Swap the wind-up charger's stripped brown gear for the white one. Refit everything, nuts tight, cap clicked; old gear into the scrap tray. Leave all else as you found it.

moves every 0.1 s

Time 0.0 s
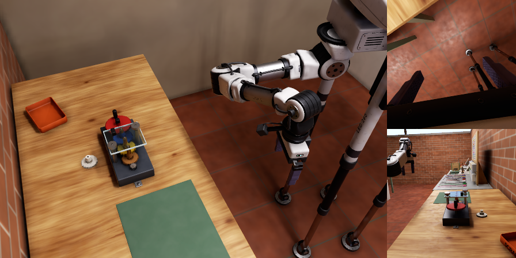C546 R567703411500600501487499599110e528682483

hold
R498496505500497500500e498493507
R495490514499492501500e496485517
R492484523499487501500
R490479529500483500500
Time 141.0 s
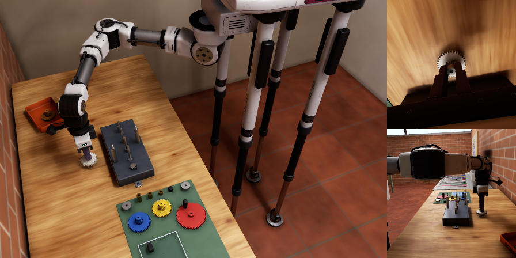C546 R411737450500600500462500592015e425673539

R522454498e502475502
R525452497e502475499
R527454497e503475497
R533457496
R539465495500500500500
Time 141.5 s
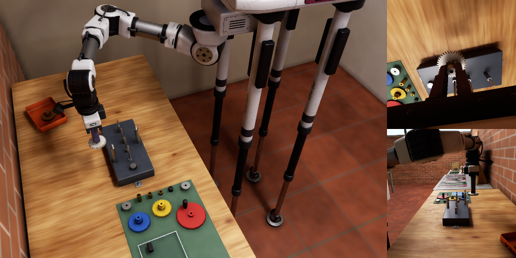C546 R423715449500600500462500592015e427660538

R546478494
R549491493e500490489
R543504494e499495489
R532512495e499499489
R518516498
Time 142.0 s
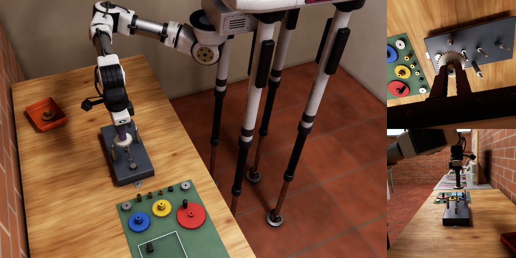C546 R445709446499600500462500592015e427656533

R506514499
R500509500
hold
hold
hold
R500500500
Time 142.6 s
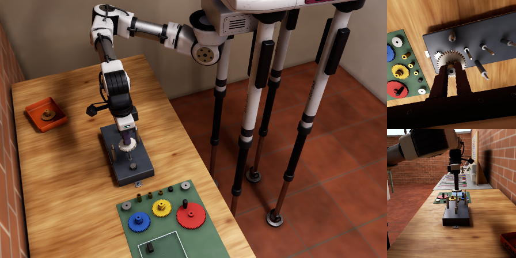C546 R448714445500600500462500592015e426657533

R500502501
R500503501
R500505500
R500505500
R500506500
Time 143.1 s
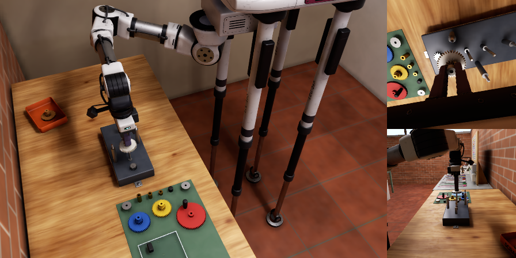C546 R448716445500600500462500592015e426658533

R500506500
R500506500
R500505500
R500505500
R500505500
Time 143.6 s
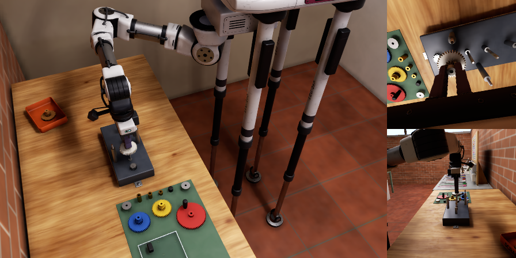C546 R448719445500600500462500592015e426660533

R500506500
R500506500
R500506500
R500505500
R500505500
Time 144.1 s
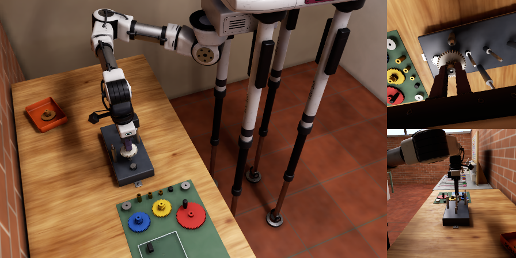C546 R448722445500600500462500592015e426662533

R500505500
R500506500
R500506500
R500506500
R500505500
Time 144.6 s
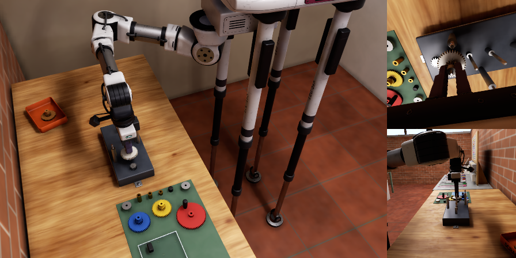C546 R448725445500600500462500592015e425663532

R500505500
R500505500
R500506500
R500506500
R500506500e500499500
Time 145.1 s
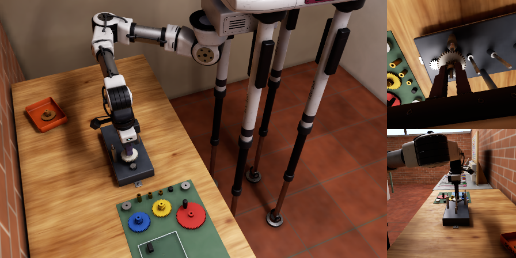C546 R448728445500600500462500592015e425665532

R500506500
R500505500
R500505500
R500506500
R500506500
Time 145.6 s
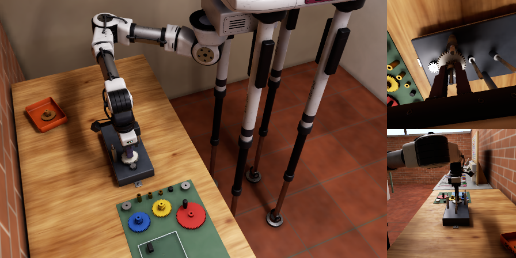C546 R448731445500600500462500592015e425666532

R500505500
R500504500
hold
hold
R500500500500500500512
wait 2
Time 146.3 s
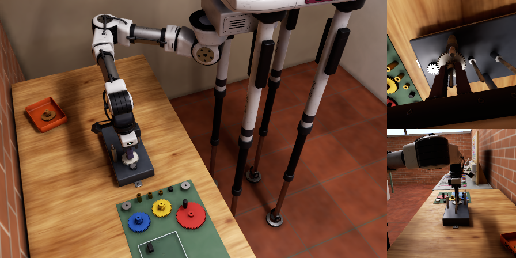C546 R448732445500600500462500592015e425666532

hold
hold
hold
R500498500
R500488500
R500477500
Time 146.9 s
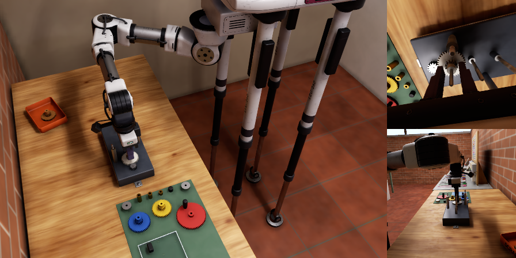C546 R448730445500600500462500592027e425666532

R500470500
R501469498500500500497e502484499
R504474488500500500497e502483486
R508482474
R511497463
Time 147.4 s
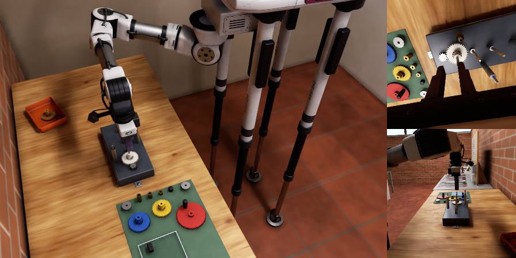C546 R450717440500600500462500592024e426659527

R512510458
R513519456
R513522457e504510454
R513525459500500500500e506510457
R512526463e507512462
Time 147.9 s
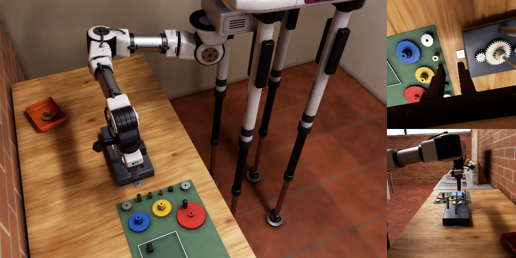C546 R456726418500600501462499592024e427663503

R508525474e505514474
R504521485e503512485
R501513495e501508494
Re500501500
hold
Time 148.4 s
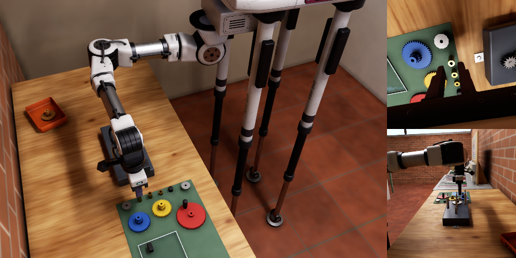C546 R458734411500600500462499592024e429668495

R500500500
R500501499
R500510499
R500519500
R501521500
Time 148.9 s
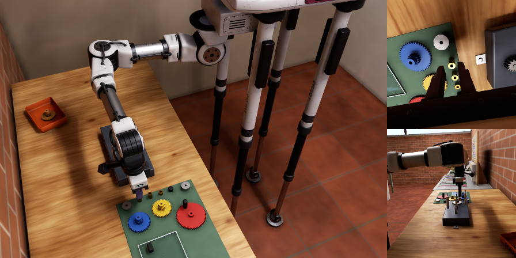C546 R458738411500600500462500592024e429670495

R501518500
R500516500
R500515500
R500509500
R500504500
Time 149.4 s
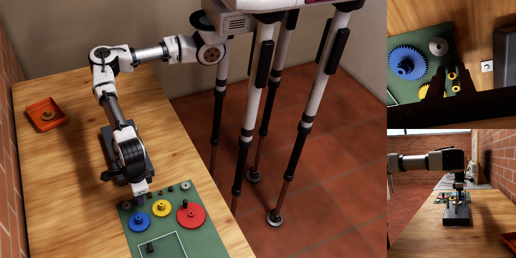C546 R458746411500600500462500592024e429674494

hold
R500500500500500500476
hold
hold
hold
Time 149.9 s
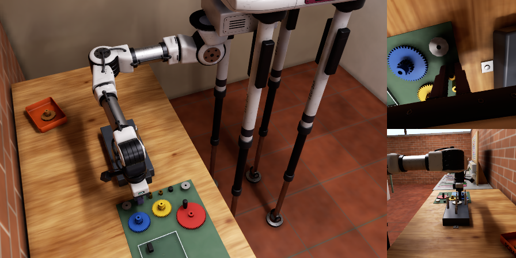C546 R458746411500600500462500592013e429674494

hold
hold
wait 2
R499485502e499489504
R498470506e498480509
R494462519
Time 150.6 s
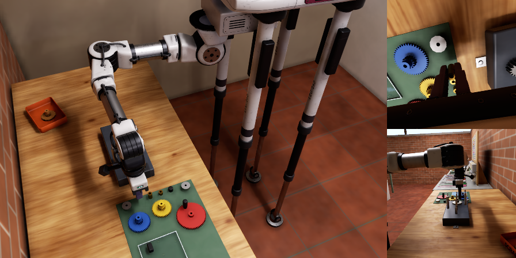C546 R458738412500600500462500592013e428670496

R491463532
R487465540
R486467543e495481546
R487468544e498480547
R487469544e500483549
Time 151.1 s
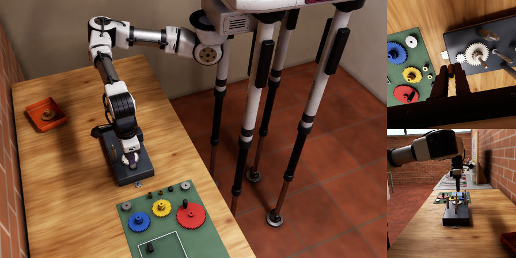C546 R452721433500600500462500592013e426660517

R488475541e502489544
R489484535e503494537
R494498521e502500522
R497508508e500504508
hold
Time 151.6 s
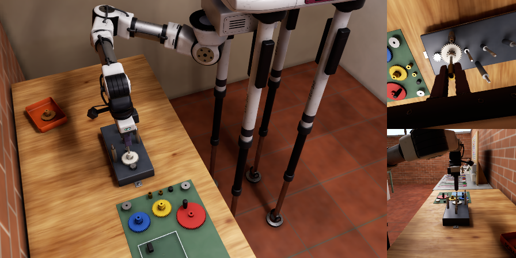C546 R448717445500600500462500592013e426658533

R500503499
hold
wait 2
R499501500
R499503500
R499505500
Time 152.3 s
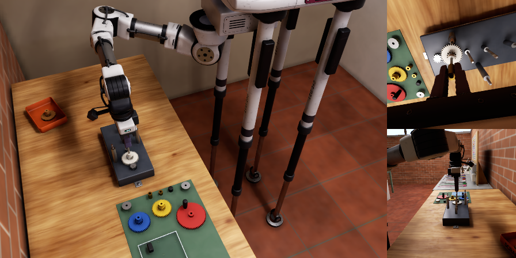C546 R448718445500600500462500592013e426659532

R500506500
R500506500
R500506500
R500506500
R500506500
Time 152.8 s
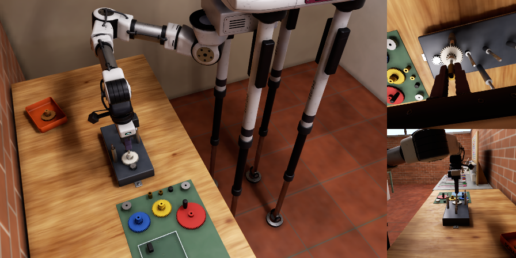C546 R448721445500600500462500592013e426661532

R500506500
R500506500
R500506500
R500506500
R500505500
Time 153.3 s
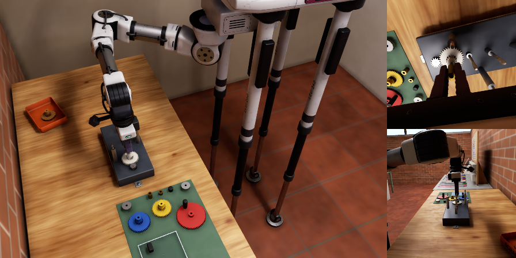C546 R448725445500600500462500592013e425662532

R500505500
R500506500
R500506500
R500506500
R500506500
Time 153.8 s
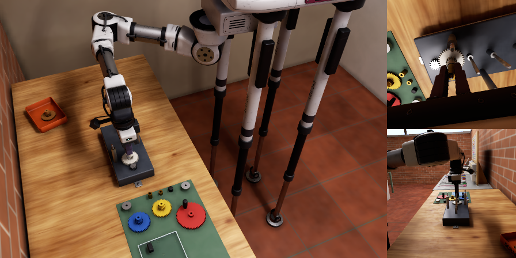C546 R448728445500600500462500592013e425664532

hold
hold
R500502500500500500512
hold
hold
hold
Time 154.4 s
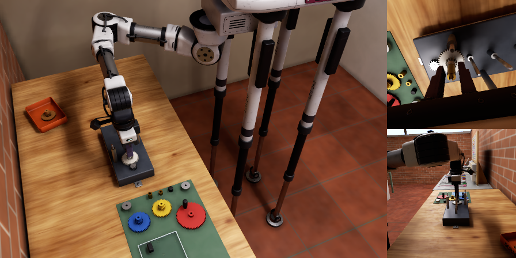C546 R448728445500600500462500592025e425665532

R500497499e500495502
R500482500e502488500
R501468498e502484500
R508468488e501485488
R516479477500500500503e501487471
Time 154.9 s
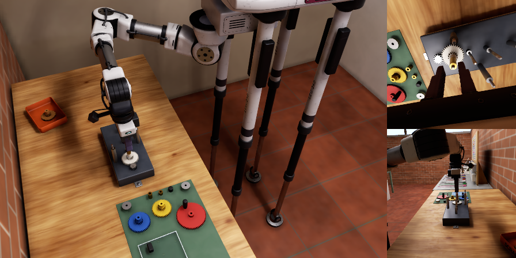C546 R448720445500600500462500592025e426659530

R524495466e500494459
R527507460e501500452
R528514458e503505449
R528516458e506507449
R529517459e508509451
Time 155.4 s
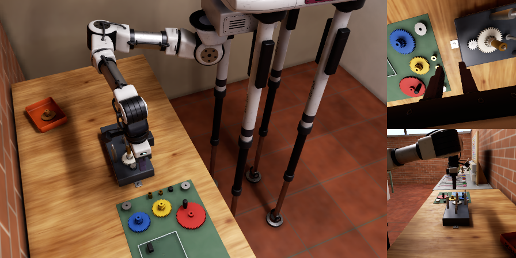C546 R462721423500600500462499592028e427659506

R528517459e511509452
R527518460499500499500e513510455
R525519463e514512459
R519520474e511511471
R511520485
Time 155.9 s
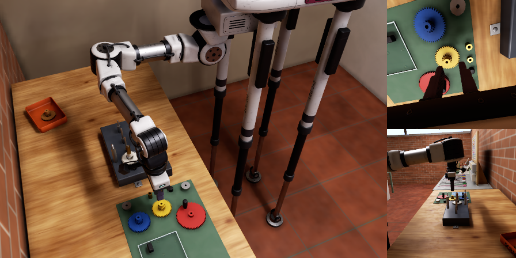C546 R475731404500600500462500592028e434665484

R504513494
hold
R500500500
hold
R500501500
R500509500
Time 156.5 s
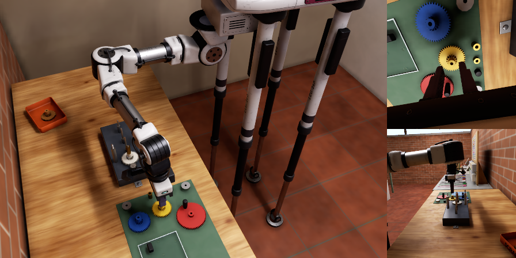C546 R476734403500600500462500592028e434666482

R501517500
R501519500
R501516500
R500509500
hold
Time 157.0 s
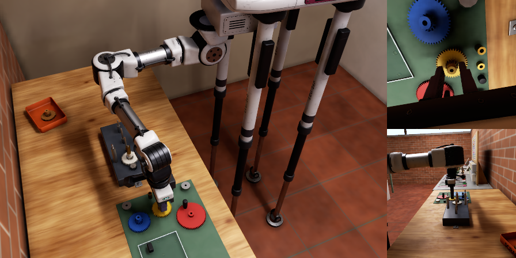C546 R477742403500600500462500592028e434671482

hold
R500500500500500500472
hold
hold
hold
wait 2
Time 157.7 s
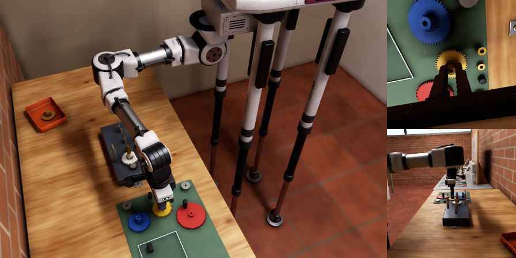C546 R477742403500600500462500592015e434671482

hold
hold
R498486503
R495472508e497483509
R487465520e492479522
R479468532e487480537
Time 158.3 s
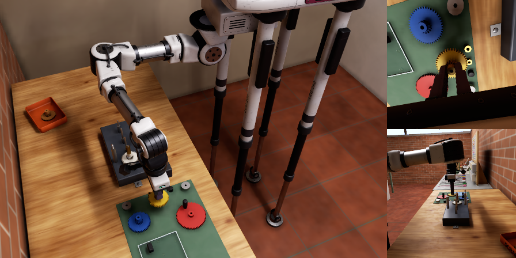C546 R473731408500600499462501592015e432666486

R475470539e486483545
R474470541e489483546
R475471541501500500500e491485548
R474471541e494486548
R474474541e497488548
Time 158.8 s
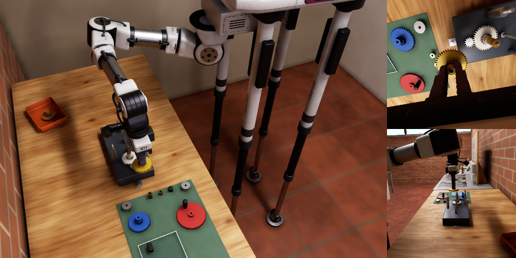C546 R461717427500600499462501592015e427657511

R473477542
R472482544
R472487545
R475496540e505502546
R479503532501500501500e505503537
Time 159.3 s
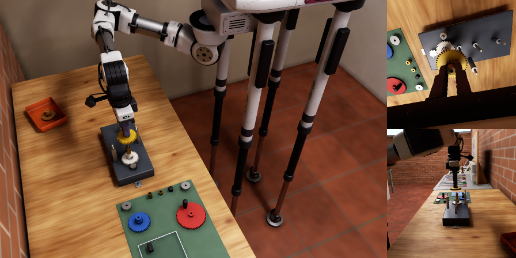C546 R446709451501600499462501592015e427656538

R487510519e503504521
R495513507
R499509501
R500503500
hold
hold
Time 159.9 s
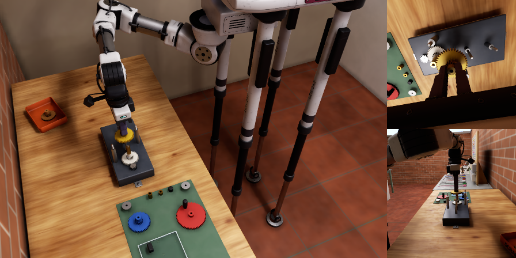C546 R444713455500600500462500592015e428658543

hold
R500501499
R500503499
R499504500
R500505500
R500505500
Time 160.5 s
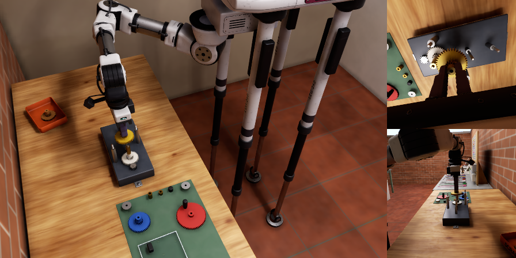C546 R444715455500600500462500592015e428659543

R500506500
R500506500
R500506500
R500506500
R500505500
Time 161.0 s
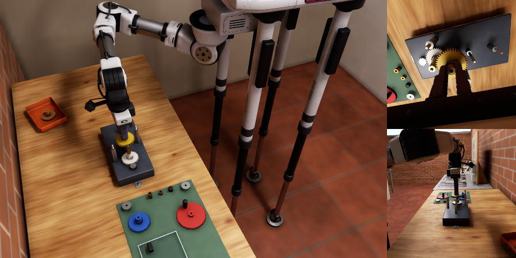C546 R444718455500600500462500592015e428660543

R500505500
R500505500
R500506500
R500506500
R500506500
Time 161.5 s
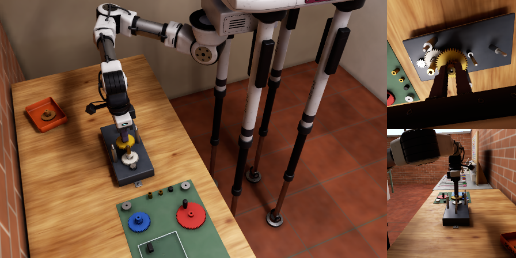C546 R444721455500600500462500592015e427662543

R500505500
R500505500
R500505500
R500506500
R500506500
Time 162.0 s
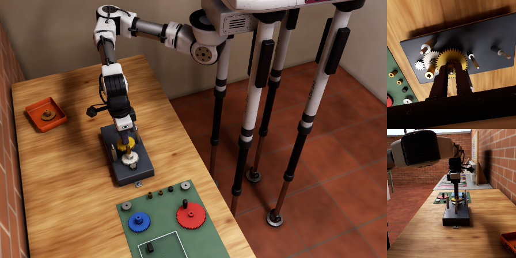C546 R444724455500600500462500592015e427664543

R500506500
R500505500
R500505500e500500501
R500506500e500500501
R500506500e500500500
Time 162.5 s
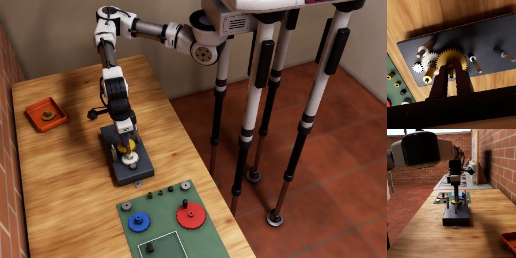C546 R444727455500600500462500592015e427665543

R500505500
R500505500
R500505500
R500504500
hold
hold
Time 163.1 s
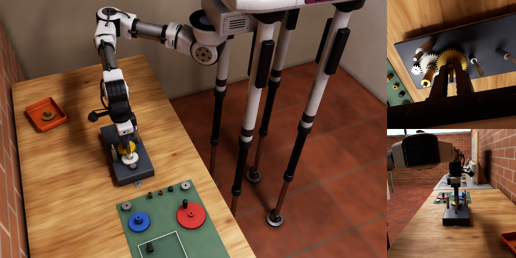C546 R444729455500600500462500592015e427666543

R500500500
hold
hold
hold
R500500500500500500512
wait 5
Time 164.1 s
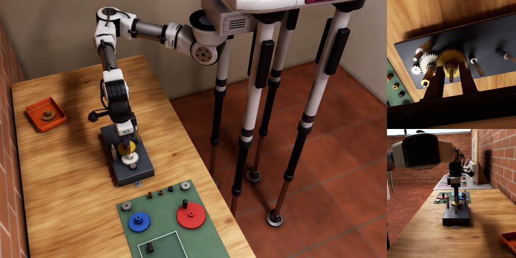C546 R444729455500600500462500592027e427666543

R500497500
R500489500
R500480500
R500475500
R502475495500500500497
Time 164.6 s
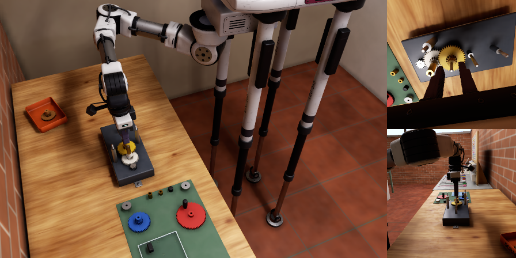C546 R444722455500600500462500592027e427663543

R508478484
R515484473e497486468
R521494463
R523504459
R524512458
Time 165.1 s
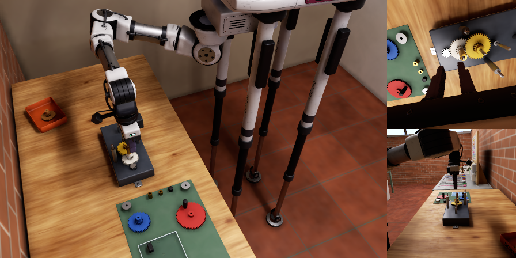C546 R453717438500600501462499592024e426658526

R523517459e500506453
R523521460499500499500e503508454
R521523462e505510456
R520525464
R517525469
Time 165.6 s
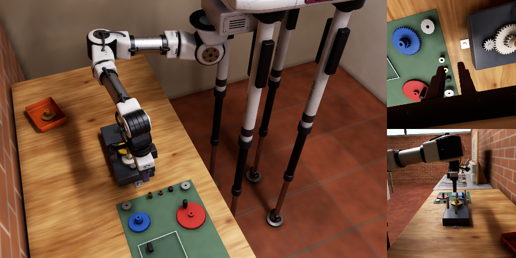C546 R464729418500600500462500592024e427663502

R511525480
R505519490
R502510497
hold
hold
hold
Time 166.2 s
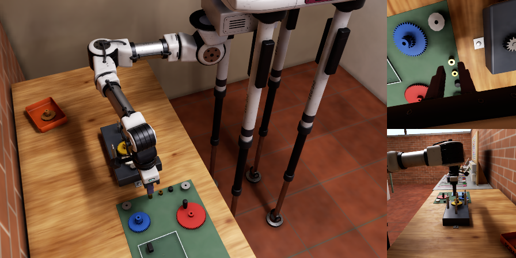C546 R467735414500600500462500592024e429668495

R500510500
R501520500e501507496
R501523500
R500517499
R500514500
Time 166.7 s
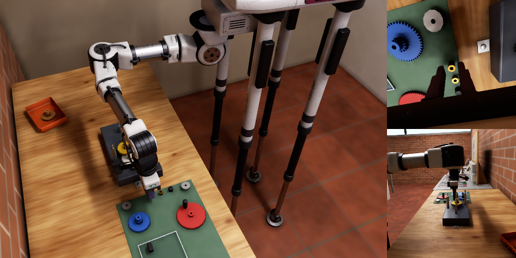C546 R467743414500600500462500592024e429671495

R500513500
R500509500
hold
hold
R500500500500500500476
R500500500
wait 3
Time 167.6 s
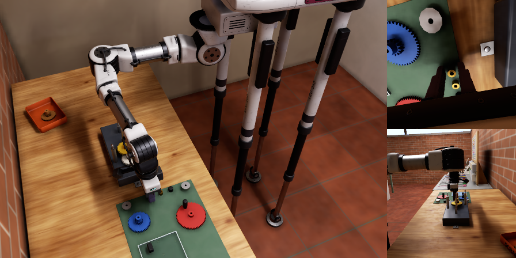C546 R467747414500600500462500592024e429673494

hold
hold
hold
hold
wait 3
R499485502
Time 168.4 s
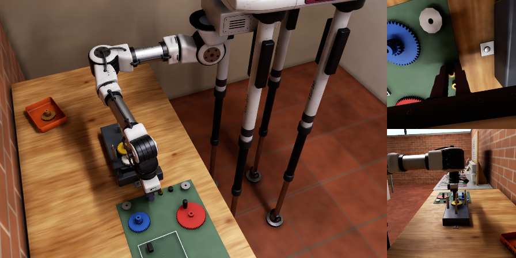C546 R467747414500600500462500592013e429673494

R497470506e499481507
R491460516
R485460527
R480462534
R479464537501500500500
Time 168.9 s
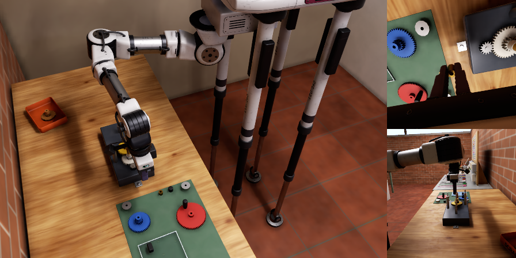C546 R461728424500600499462501592013e426664507

R479466538e498481545
R478469540e500483548
R476476543e502488551
R475484545
R477494541
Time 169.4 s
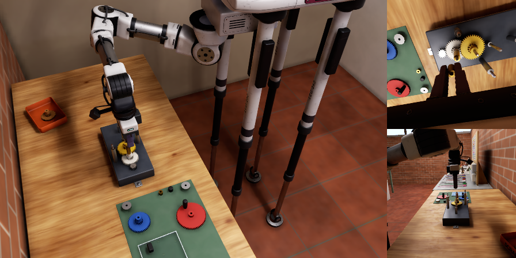C546 R449714445500600499462501592013e427657533

R481503534
R489510520
R495512507
R499509500
R500504499500500501500
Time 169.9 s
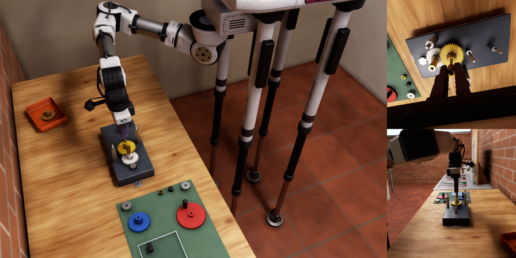C546 R444718455501600500462500592013e428661543

hold
hold
hold
R500501500
R500502500
R500504500
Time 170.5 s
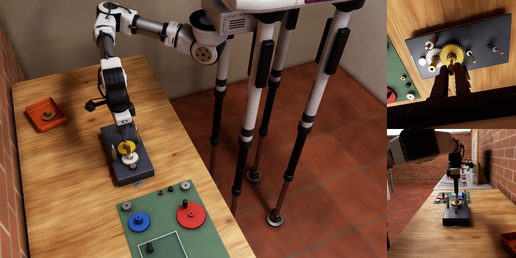C546 R444718455500600500462500592013e428661543

R500505500e500500502
R500506500e500500501
R500506500e500500500
R500506500
R500506500
